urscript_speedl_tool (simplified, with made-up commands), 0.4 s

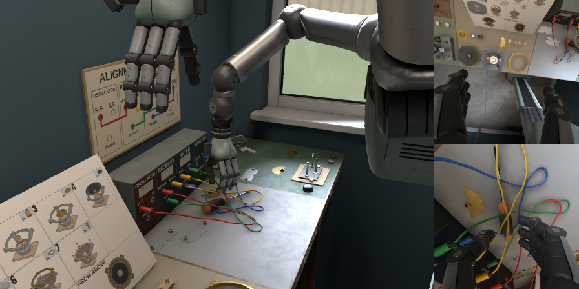R 5 536 1047, -5 100 -8, 62 -3 -78, 41, tips 0 -30 145, 23 28 147, 0 28 147, -23 29 147. L -64 128 556, 0 100 0, 36 0 93, 126, tips 0 76 145, 23 -74 147, 0 -74 147, -23 -74 147. Base. Camera 622, 0 37 93, 100 0 0

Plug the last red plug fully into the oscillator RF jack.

right: speedl(in_tool([0.001, -0.011, 0.009, 0.00, 0.01, -0.03]), a=5)
right: rq_move(173)
right: set_thumb([0.000, 0.000, 0.000])
right: set_index([0.000, 0.000, 0.000])
right: set_middle([0.000, 0.000, 0.000])
right: set_ring([0.000, 0.000, 0.000])
left: speedl(in_tool([0.000, 0.001, 0.000, 0.00, 0.00, 0.00]), a=5)
left: rq_move(0)
left: set_thumb([0.000, 0.000, 0.000])
left: set_index([0.000, 0.000, 0.000])
left: set_middle([0.000, 0.000, 0.000])
left: set_ring([0.000, 0.000, 0.000])
set_base([0.000, 0.000, 0.000])
